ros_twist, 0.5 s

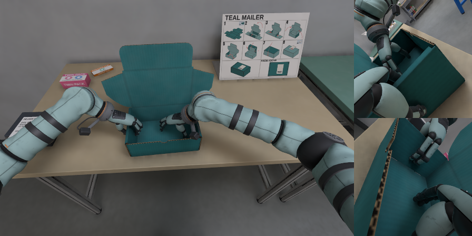R 509 13 13, 1 1 -100, 42 91 2, 81, tips 13 -6 103, 18 89 104, 3 91 105. L 491 162 35, 1 -9 -100, -12 99 -9, 12, tips 13 -27 103, 17 -52 103, 4 -53 103. Base. Head 0 42. Camera 135 1 526, 66 0 -75, 0 -100 0

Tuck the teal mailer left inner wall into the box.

right_twist: {linear: {x: 0.000, y: 0.001, z: 0.000}, angular: {x: 0.00, y: 0.00, z: 0.00}}
right_gripper: {position: 0.069}
right_thumb: {thumb_x: 0.000, thumb_y: 0.000, thumb_z: 0.000}
right_index: {index_x: 0.000, index_y: 0.000, index_z: 0.000}
right_middle: {middle_x: 0.000, middle_y: -0.003, middle_z: 0.000}
left_twist: {linear: {x: 0.000, y: 0.001, z: 0.000}, angular: {x: 0.00, y: 0.00, z: 0.00}}
left_gripper: {position: 0.000}
left_thumb: {thumb_x: -0.002, thumb_y: -0.008, thumb_z: -0.004}
left_index: {index_x: 0.000, index_y: 0.009, index_z: -0.003}
left_middle: {middle_x: 0.001, middle_y: 0.012, middle_z: -0.002}
cmd_vel: {linear: {x: 0.000, y: 0.000}, angular: {z: 0.000}}
head: {pan: 0.00, tilt: 0.00}
